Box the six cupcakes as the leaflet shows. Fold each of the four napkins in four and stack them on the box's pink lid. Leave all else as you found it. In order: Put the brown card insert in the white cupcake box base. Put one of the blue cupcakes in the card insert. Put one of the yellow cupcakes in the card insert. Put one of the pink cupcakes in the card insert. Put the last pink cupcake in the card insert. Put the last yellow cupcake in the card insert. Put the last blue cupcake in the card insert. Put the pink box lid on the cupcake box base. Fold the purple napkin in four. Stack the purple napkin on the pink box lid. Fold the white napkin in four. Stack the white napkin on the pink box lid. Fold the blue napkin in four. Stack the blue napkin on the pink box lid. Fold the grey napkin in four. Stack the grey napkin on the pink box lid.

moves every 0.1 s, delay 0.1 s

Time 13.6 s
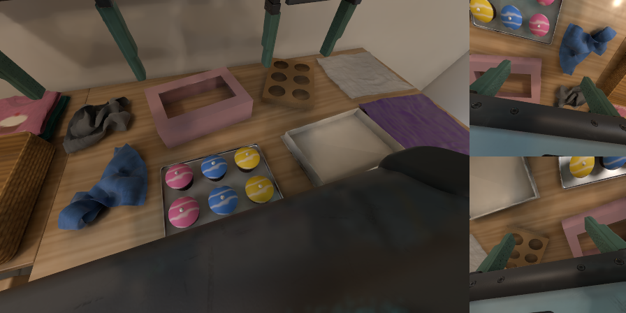C559 R528542325501600500405500470110e600504304 L453534294499600500405499470110e393498251 E483560

hold
E504491
E515467
E530434
E545401
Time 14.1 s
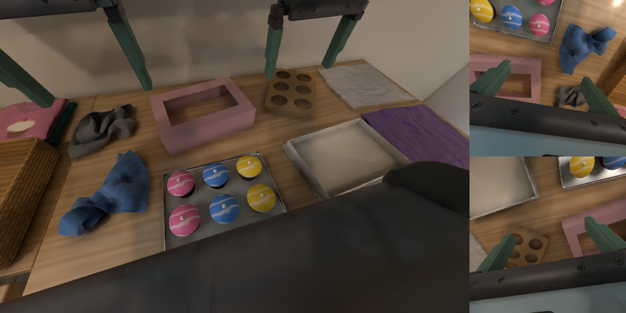C553 R533544321501600500403500475110e603506297 L457536295499600500403499475110e394500255 E486553

E555379
E558371
E554380
E544403
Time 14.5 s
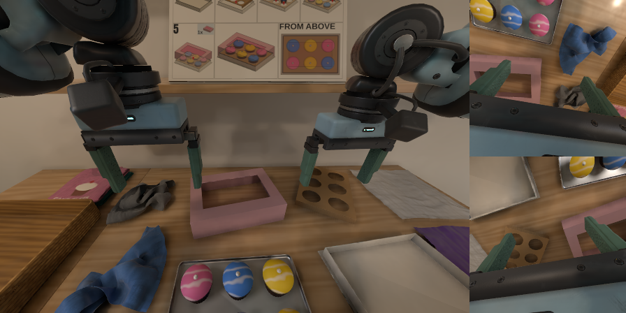C522 R553555307500600499400500499110e616518266 L473548299499600500400499499110e403511276 E499522

E528438
hold
hold
hold
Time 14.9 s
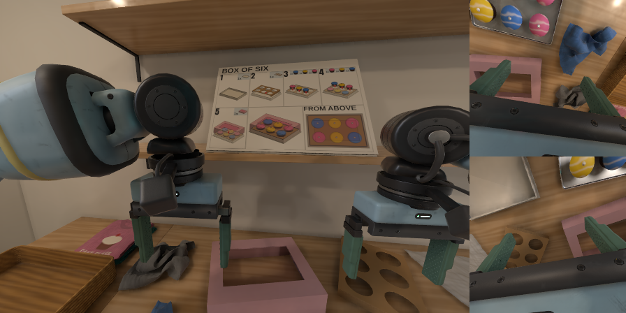C510 R561560301500600499400500509110e619523255 L480553302499600500400499509110e408516285 E505510

hold
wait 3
E487513
E459541
E426575
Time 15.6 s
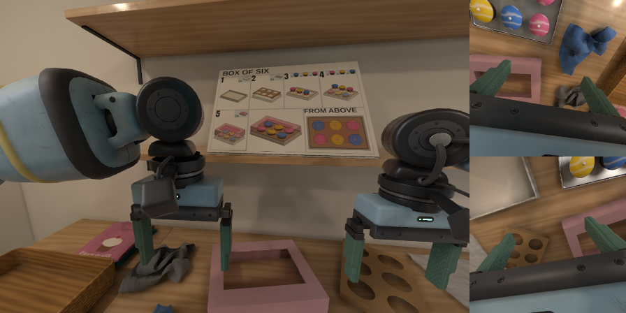C511 R559560303500600499400500507110e618522258 L478552301499600500400499507110e407516283 E503512

E398602
E385615
E389610
E412587
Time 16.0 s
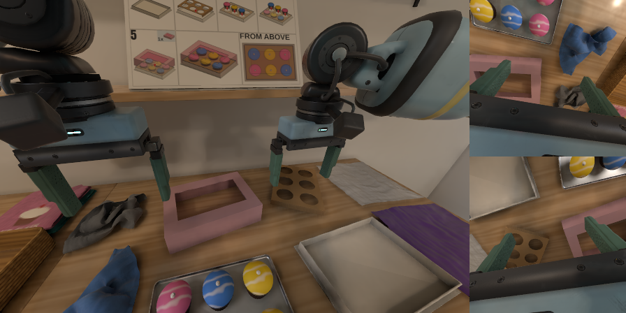C536 R522550322501600500406500465110e595513305 L450542287499600500406499465110e392506241 E479536

E447553
hold
hold
hold
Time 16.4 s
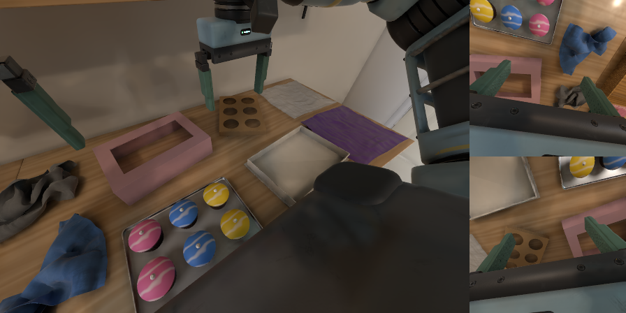C550 R499545327501600500418500443110e574508328 L437537275499600500418499443110e392501217 E465550

hold
hold
hold
R502504502500501500460
R504508505500502500500
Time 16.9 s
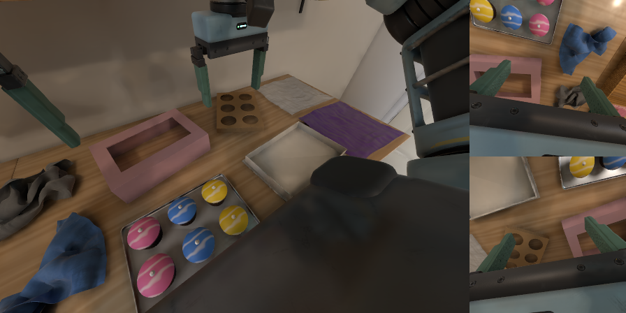C550 R499545327501600500418500443102e574508329 L437537275499600500418499443110e392501216 E465550

R507515510500503500500
R509522514500505500500
R512528518500506500500
R514531520500507500500
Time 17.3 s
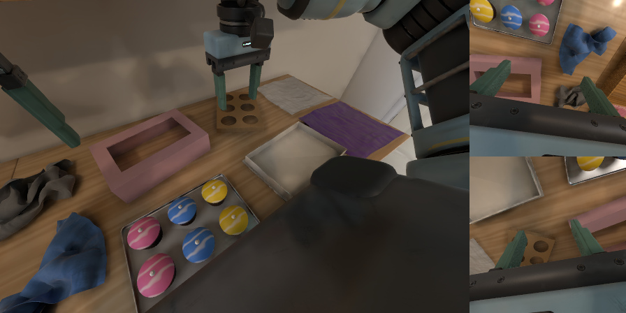C550 R503554333501600500414500449070e578513330 L437537275499600500418499443110e392501216 E465550

R515532521500507500500e517516501
R514532521500507501500e516514500
R513531523501507501500
R511530525501507500500
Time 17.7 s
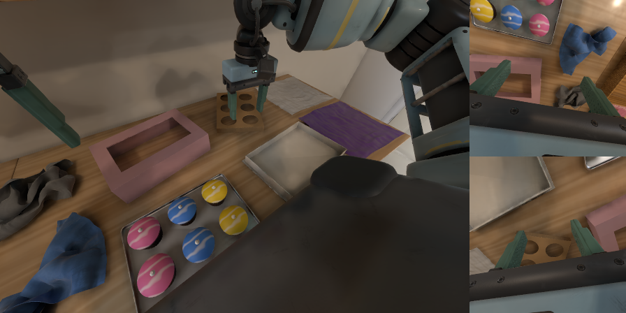C550 R509569342500600500409500459070e585521331 L437537275499600500418499443110e392501216 E465550

R508528529500508500500
R504525532500508500500
R500521534500507500500
R497517536500507500500
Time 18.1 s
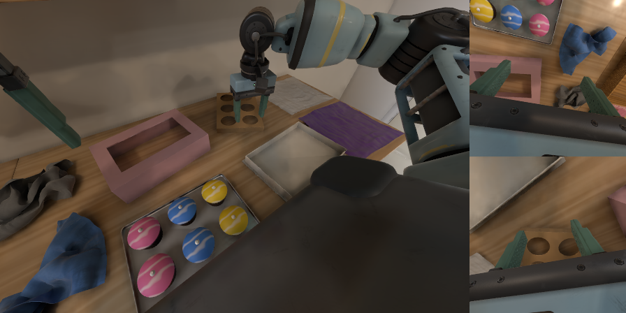C550 R511580356500600499405500469070e584526332 L437537275499600500418499443110e392501216 E465550

R494513538501507500500e481502506
R491510538501507500500e477500506
R489507539500506500500
R489507539500506500500
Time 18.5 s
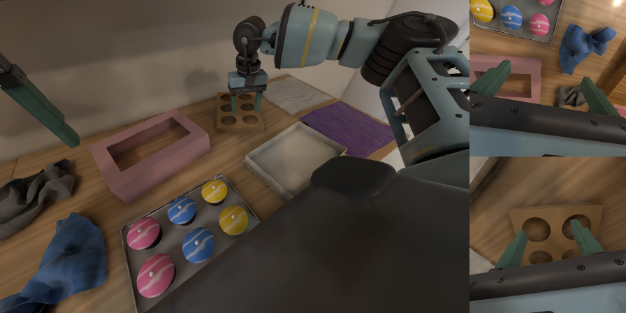C550 R508584373500600499402500479070e575527335 L437537275499600500418499443110e392501216 E465550

R489508539501507501500
R490508538501506501500
R491507534500505500500
R491506529500505500500
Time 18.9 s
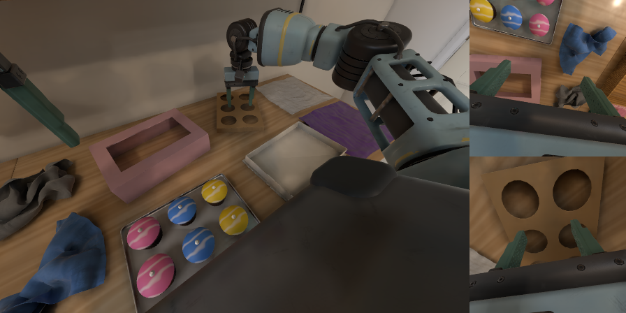C550 R504588391500600499401500489070e560530337 L437537275499600500418499443110e392501216 E465550

R493504521501504500500
R496502512501502500500
R498500505
hold
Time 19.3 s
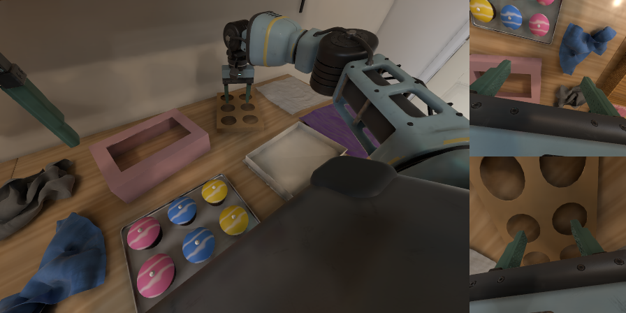C550 R502589395500600500400500492070e552532337 L437537275499600500418499443110e392501216 E465550

hold
R500501500
R500502501
R501503501
R501504500
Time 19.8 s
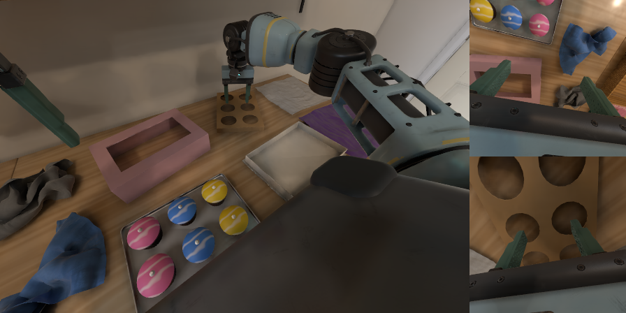C550 R502590396500600500400500492070e552533337 L437537275499600500418499443110e392501216 E465550

R501505500
R501506501
R501506501
R501505501
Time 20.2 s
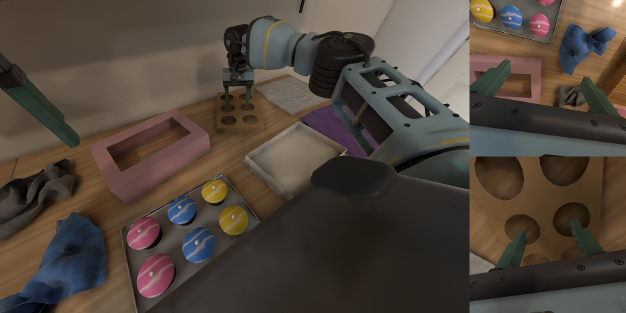C550 R503592396500600500400500492070e553534337 L437537275499600500418499443110e392501216 E465550

R501505501
R500505501
R500506500
R500506500
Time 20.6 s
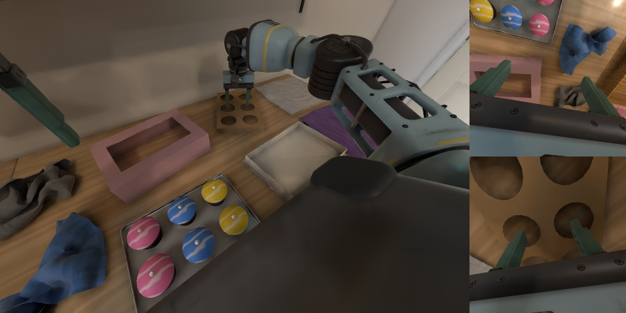C550 R503595396500600500400500492070e552535337 L437537275499600500418499443110e392501216 E465550

R501506500
R500505500
R500505500
R500505500
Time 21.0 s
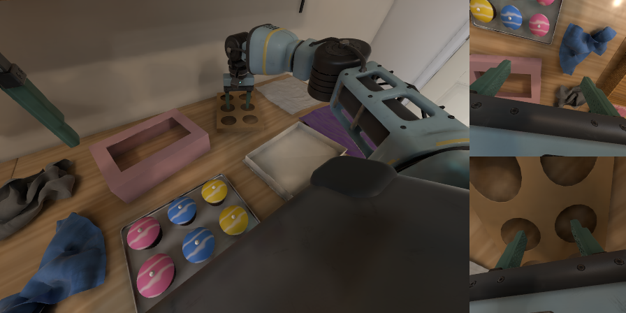C550 R503597396500600500400500492070e553536337 L437537275499600500418499443110e392501216 E465550

R500505500
R500504501
hold
R500501500
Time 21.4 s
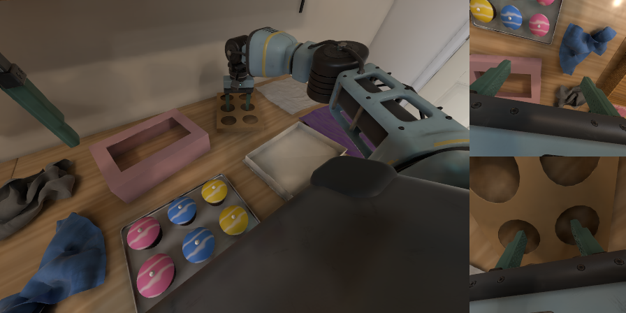C550 R503599396500600500400500492070e552537337 L437537275499600500418499443110e392501216 E465550

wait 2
R500500500500501500497
hold
R500500500500500500497
hold
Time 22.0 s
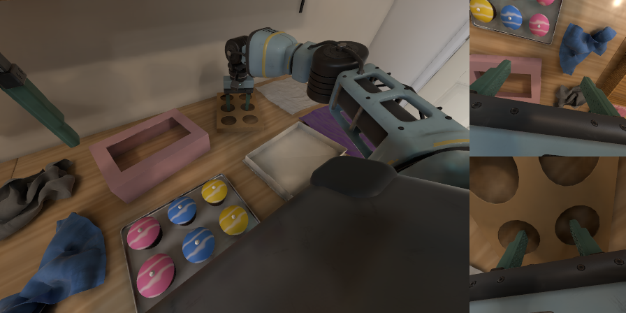C550 R503599396500600500400500493065e552537337 L437537275499600500418499443110e392501216 E465550

R500500500500500500497
hold
R500500500500500500497
hold
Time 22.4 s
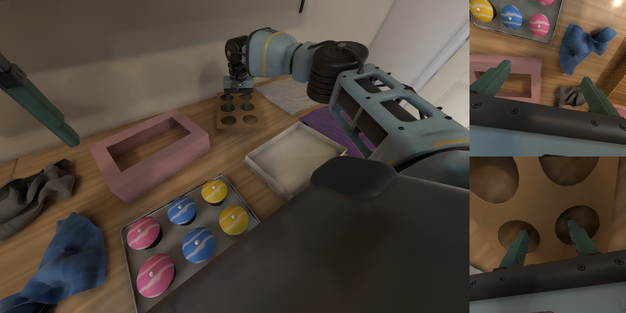C550 R503599396500600500400500493059e552537337 L437537275499600500418499443110e392501216 E465550

R500500500500500500497
hold
R500500500500500500497
hold
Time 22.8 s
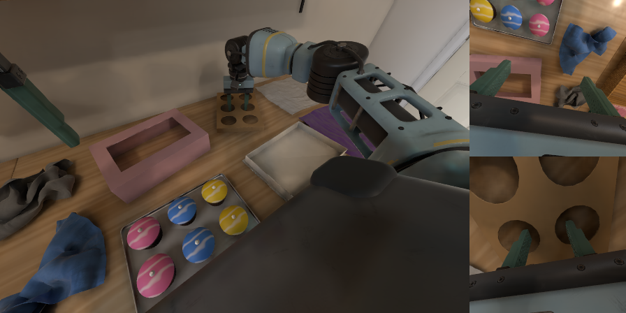C550 R503599396500600500400500493053e552537337 L437537275499600500418499443110e392501216 E465550

R500500500500500500497
hold
R500500500500500500497
hold
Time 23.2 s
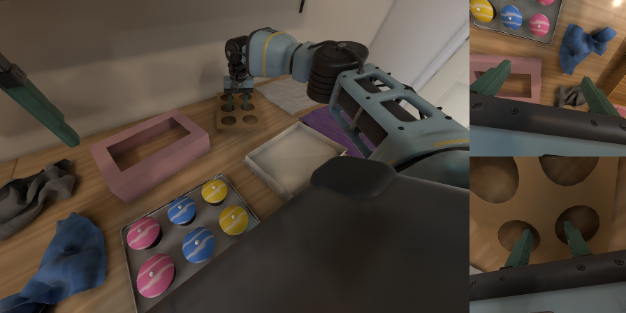C550 R503599396500600500400500493047e552537337 L437537275499600500418499443110e392501216 E465550

R500500500500500500497
hold
R500500500500500500497
hold
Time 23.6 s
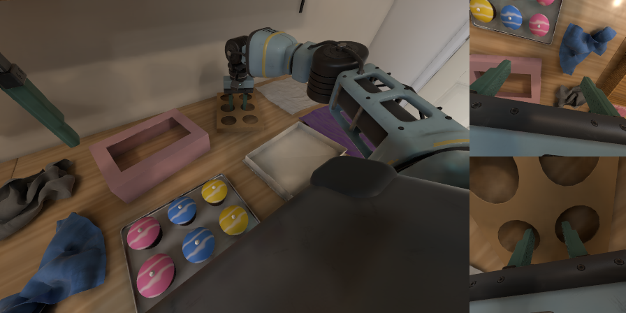C550 R503599396500600500400500493041e552537337 L437537275499600500418499443110e392501216 E465550

R500500500500500500497
hold
R500500500500500500497
hold
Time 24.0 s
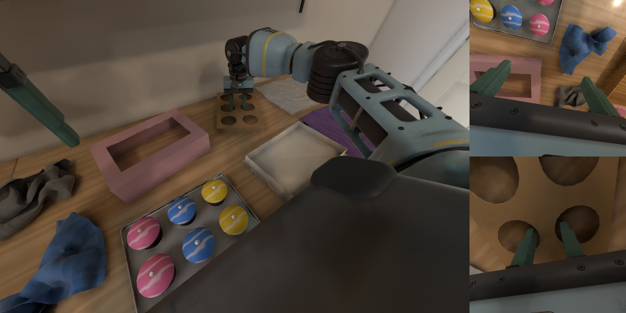C550 R503599396500600500400500493035e552537337 L437537275499600500418499443110e392501216 E465550

R500500500500500500497
hold
R500500500500500500497
hold
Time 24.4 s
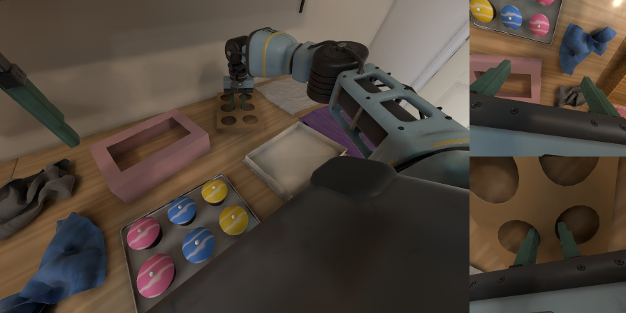C550 R503599396500600500400500493029e552537337 L437537275499600500418499443110e392501216 E465550

R500500500500500500497
hold
R500500500500500500497
hold
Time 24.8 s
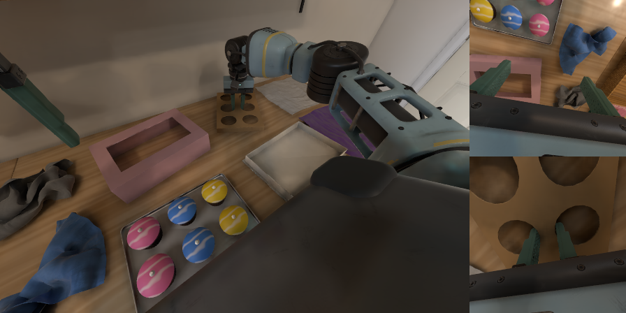C550 R503599396500600500400500493023e552537337 L437537275499600500418499443110e392501216 E465550

R500500500500500500497
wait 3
R500497499
R501492499
R501484499
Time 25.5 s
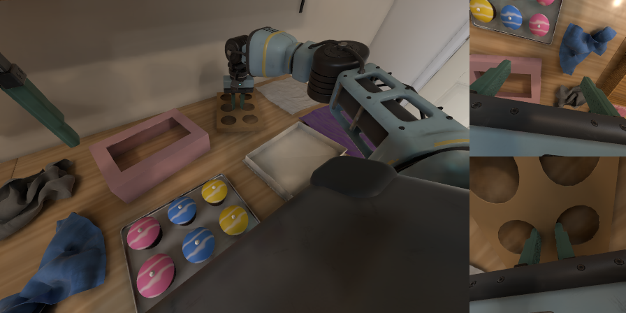C550 R503597396500600500400500493023e553536337 L437537275499600500418499443110e392501216 E465550

R502478498
R504476494500501500500
R508477489500503500500e518484499 Le500500501
R512484485500506500500e526486498
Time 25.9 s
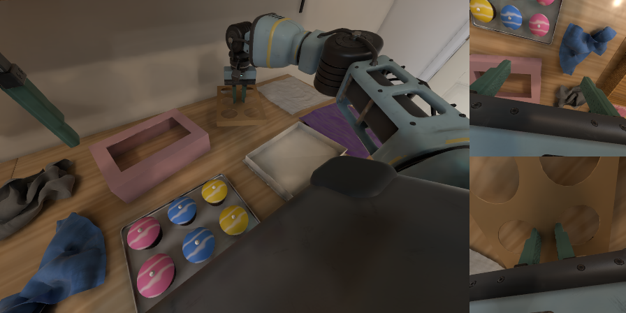C550 R505588394500600500400500495023e558531337 L437537275499600500418499443110e392501216 E465550

R514492480500509500500e531492498
R516498477499510500500e534495496
R517498476499510501500
R517500476500511500500
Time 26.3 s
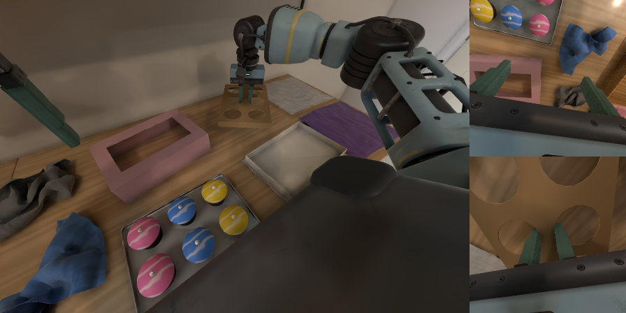C550 R512586384500600500400500509023e572528335 L437537275499600500418499443110e392501216 E465550

R517501476500511500500
R518500475499511500500
R518500475499511500500
R517500476500510500500
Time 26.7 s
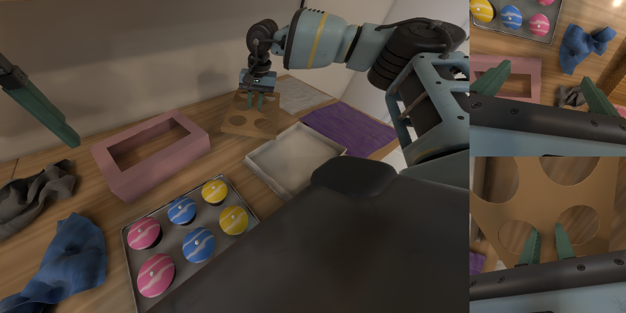C550 R520586373500600500403499526023e585529332 L437537275499600500418499443110e392501216 E465550

R517500476500510500500
R518500476499511500500
R518500476499511500500e524502489
R518500475499510500500e522502489
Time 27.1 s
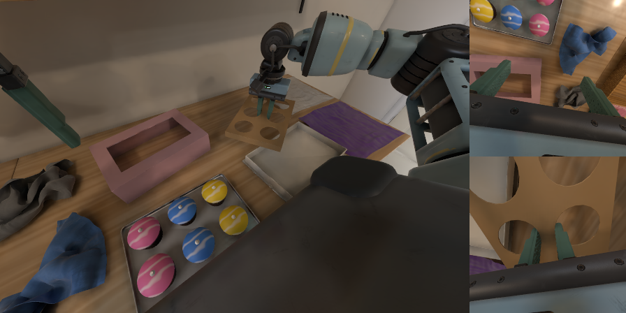C550 R527586362499600500409499541023e597530328 L437537275499600500418499443110e392501216 E465550

R517500475499510500500e522502488
R517500476500511500500
R517500476500511500500
R518500476500510500500
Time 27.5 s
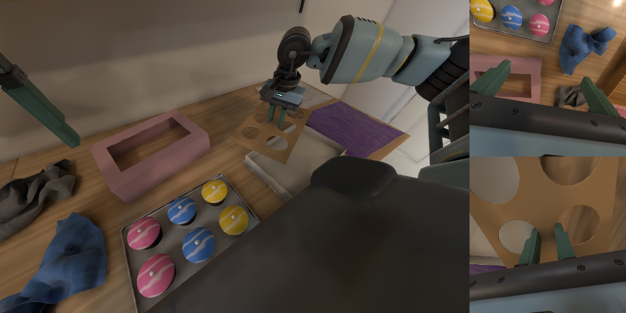C550 R535586351499600501417499556023e607532322 L437537275499600500418499443110e392501216 E465550

R518500476499510499500
R517500475499511500500
R517500475499511500500
R518501476500510500500
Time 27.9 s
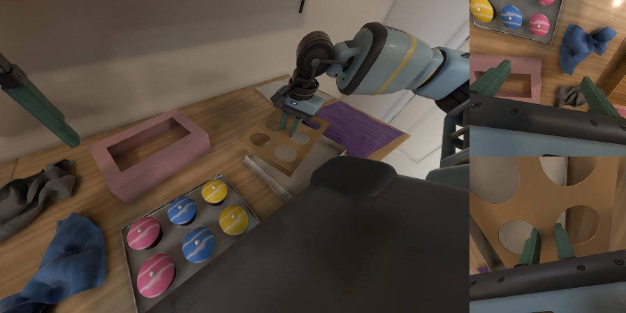C550 R542586340499600500427500568023e616536315 L437537275499600500418499443110e392501216 E465550

R517501477500510500500
R514504481499509500500
R510507486499506499500
R505509492
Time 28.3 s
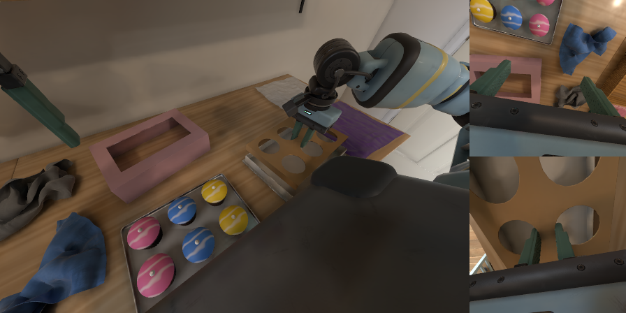C550 R549588331500600500437500577023e622541309 L437537275499600500418499443110e392501216 E465550

R502508497500501500500
hold
R500501500
hold
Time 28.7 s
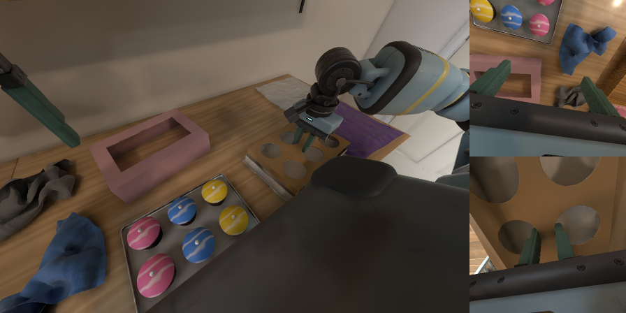C550 R549590331500600500437500578023e623541308 L437537275499600500418499443110e392501216 E465550

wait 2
R500501500
R500502500
R500504500
R500505500
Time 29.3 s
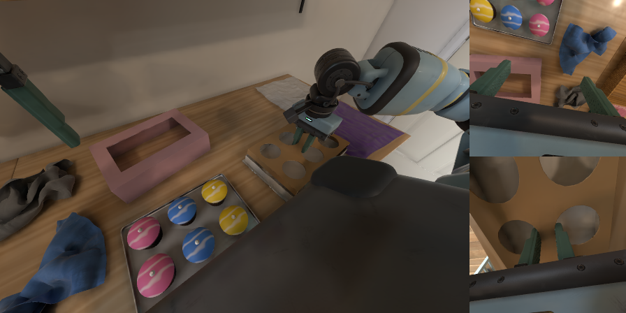C550 R549591331500600500437500578023e623542308 L437537275499600500418499443110e392501216 E465550

R500506500
R500506500
R500506500
R500506500
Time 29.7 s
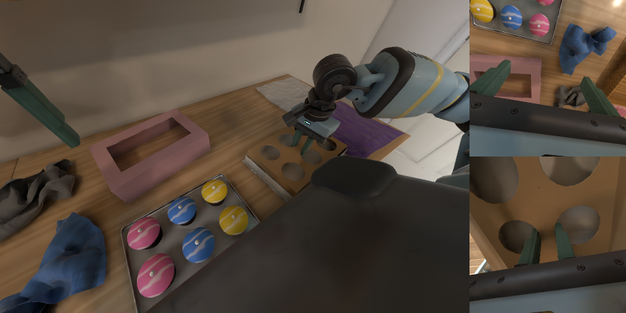C550 R549593331500600500437500578023e623542308 L437537275499600500418499443110e392501216 E465550

R500505500
R500505500
R500506500
R500500500
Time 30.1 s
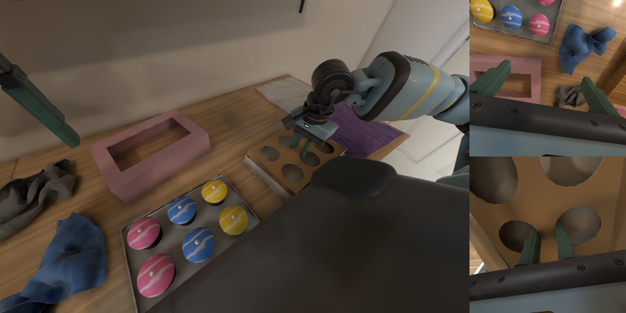C550 R549595331499600500437499578023e623542308 L437537275499600500418499443110e392501216 E465550

hold
hold
hold
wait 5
R501500499500499500500
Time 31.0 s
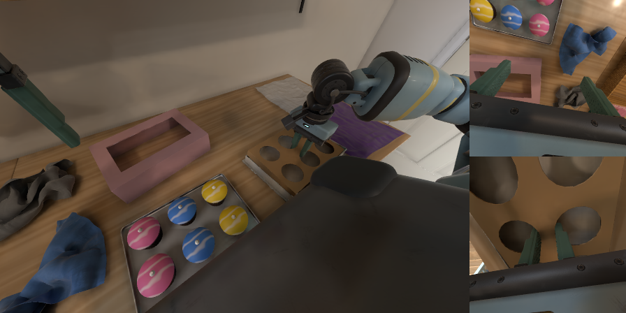C550 R549595331500600500437500578023e623542308 L437537275499600500418499443110e392501216 E465550

R502501499
R501502499
R500504500
R500505500
